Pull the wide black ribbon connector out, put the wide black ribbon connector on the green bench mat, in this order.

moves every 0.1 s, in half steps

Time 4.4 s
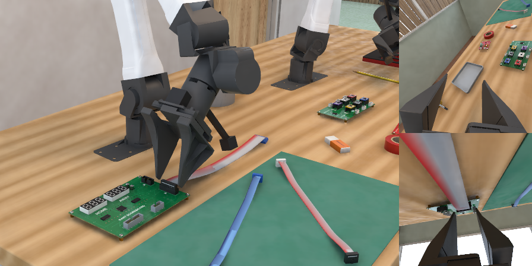C522 R487603451455568442581504442043 L630578592513539409418556512075

hold
hold
R501504503502500501460
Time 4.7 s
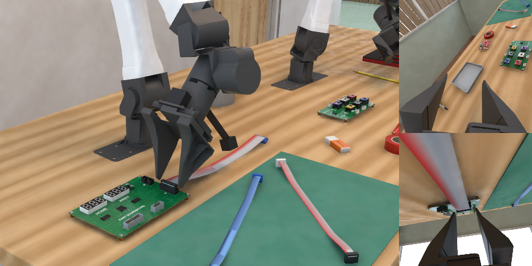C522 R487603451455568442581504442043 L630578592513539409418556512075

R501504503502500501460
R499504502502500501460
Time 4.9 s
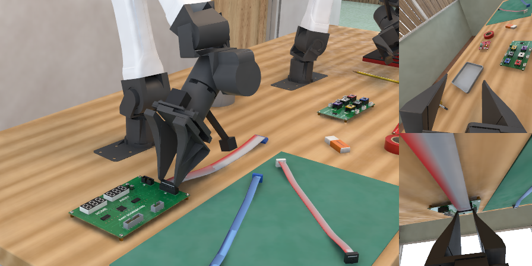C522 R487604451455568443581505442029 L630578592513539409418556512075

R500502500501500498490
R503502499501500498490
R503502499501498498490
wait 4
R502490496497498501500
R501478494495498502500
R497468492493496505500
R498458490490496506500
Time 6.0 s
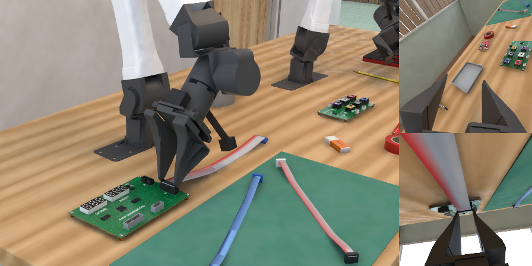C522 R487603451455568443581505442029 L630578592513539409418556512075

R499452488488496506500
R498448486488496507500
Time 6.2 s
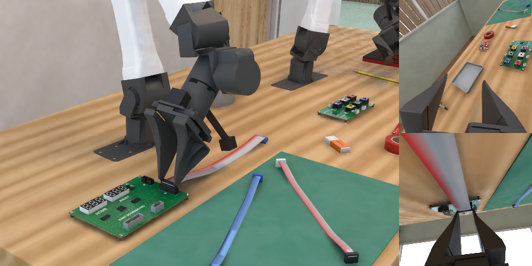C522 R487603452455568442581505442029 L630578592513539409418556512075

R498444486488494507500
R498444486
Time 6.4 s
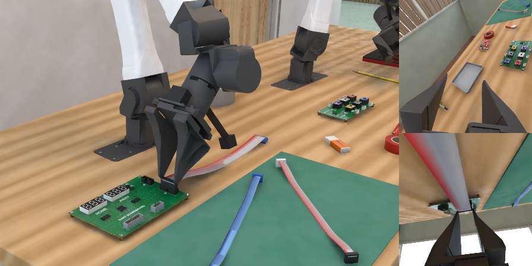C522 R487601451455567441582505443029 L630578592513539409418556512075

R495458487488498506500
R490484497
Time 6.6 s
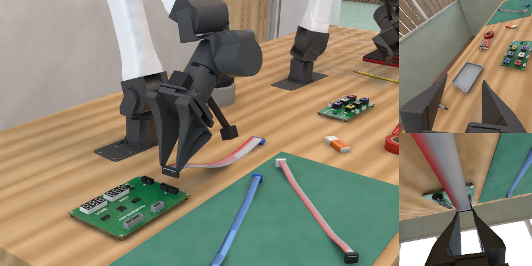C522 R488596449456565438583502444029 L630578592513539409418556512075

R489496504500498509500
hold
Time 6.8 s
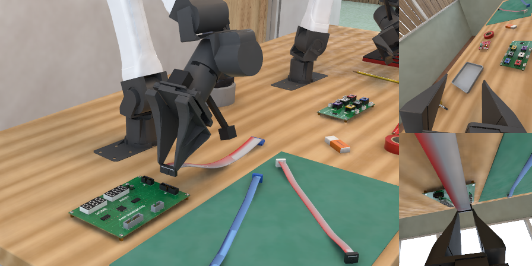C522 R487595449455563437583503444029 L630578592513539409418556512075

hold
hold
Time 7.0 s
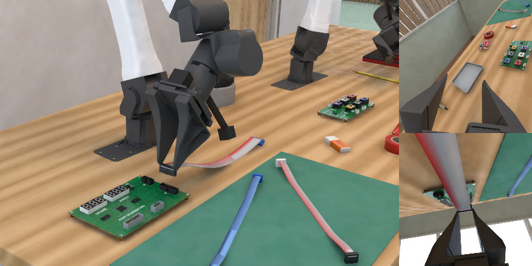C522 R487595449454563437583504444029 L630578592513539409418556512075

R512500494502494501500
R529500485504490502500
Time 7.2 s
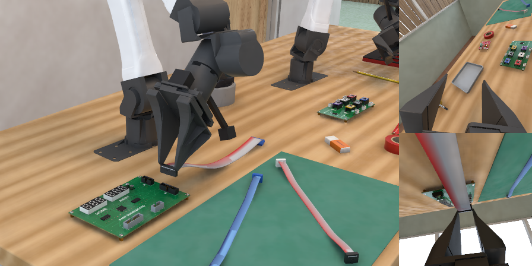C522 R488595449456563436584505446029 L630578592513539409418556512075

R553500472504484500500
R571504463506478496500
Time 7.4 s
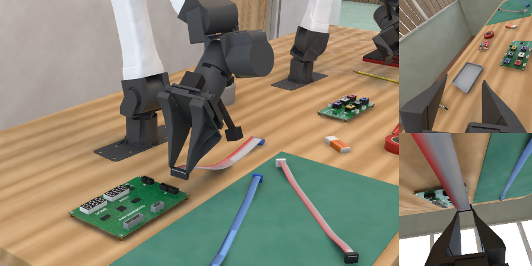C522 R493596446459564435587506451029 L630578592513539409418556512075

R576514459505476494500
R569526462506476496500
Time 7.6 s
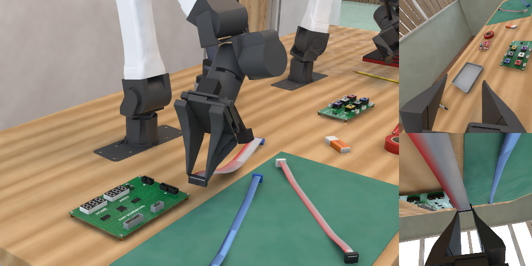C522 R500597442466566434591505458029 L630578592513539409418556512075

R552538472505478498500
R534544481504480497500
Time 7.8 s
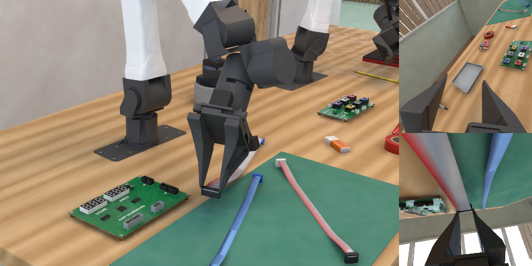C522 R505601439471568433593506465029 L630578592513539409418556512075

R520538492502486496500
R510530498504492497500
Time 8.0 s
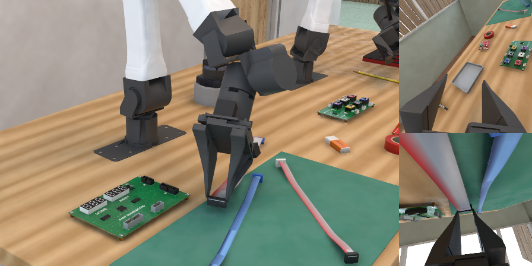C522 R506605439474568432595504469029 L630578592513539409418556512075

R503520499503496499500
R500514500
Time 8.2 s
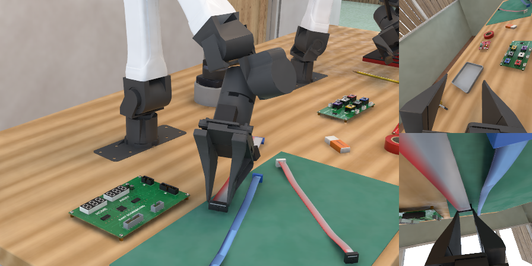C522 R507606438475569432595504470029 L630578592513539409418556512075

R499508502
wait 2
R499506502502500501515
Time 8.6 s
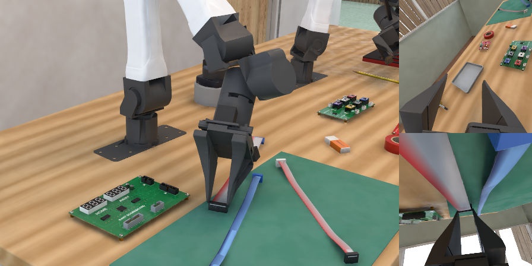C522 R507606438475569432595504470029 L630578592513539409418556512075

hold
hold
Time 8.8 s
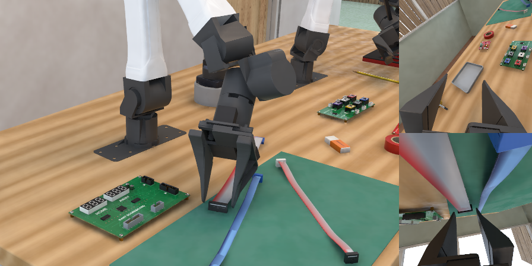C522 R507606439475569432595505470044 L630578592513539409418556512075

hold
R500498500
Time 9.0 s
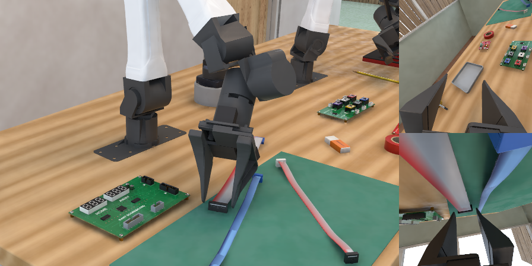C522 R507606438475569432595505470044 L630578592513539409418556512075

R501488503
R504470506
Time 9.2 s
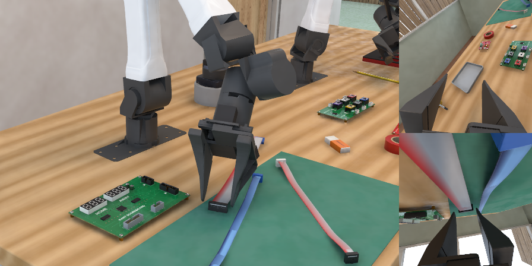C522 R507605439475569432595506470044 L630578592513539409418556512075

R505446507
R510430516
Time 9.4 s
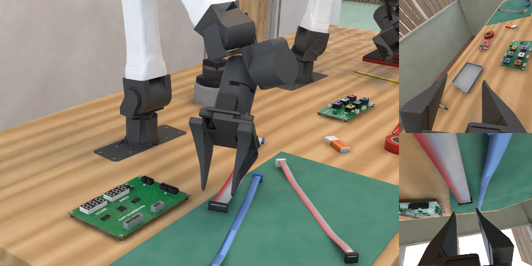C522 R507600440475569433595505470044 L630578592513539409418556512075

R512424530
R511436537
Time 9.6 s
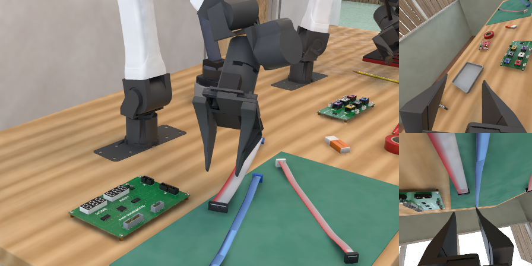C522 R509593443475569432595505470044 L630578592513539409418556512075

R509454531
R506472519
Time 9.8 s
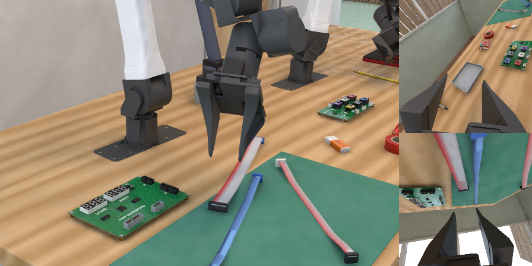C522 R509589446475570433595505470044 L630578592513539409418556512075

R503486508
hold
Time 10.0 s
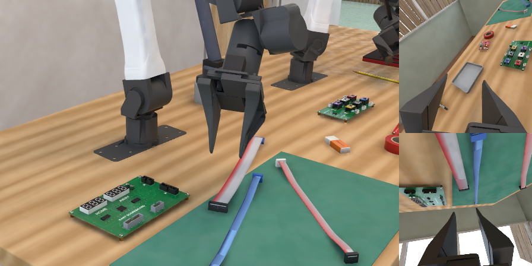C522 R510589447475570433595505470044 L630578592513539409418556512075

hold
hold
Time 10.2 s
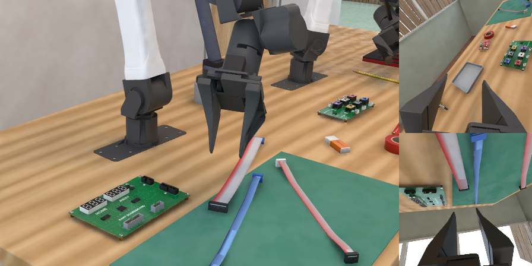C522 R510589447475570433595506470044 L630578592513539409418556512075

hold
hold
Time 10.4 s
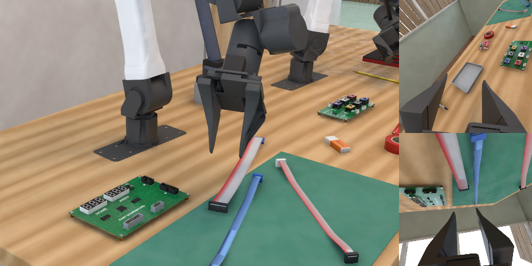C522 R510589447475570433595506470044 L630578592513539409418556512075

hold
hold
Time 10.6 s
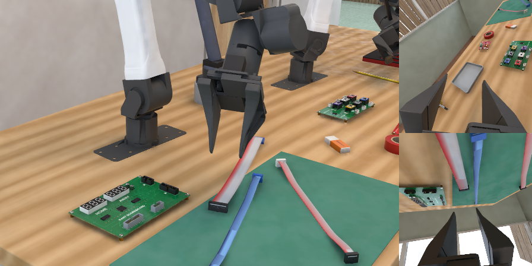C522 R510589447475570433595506470044 L630578592513539409418556512075

done
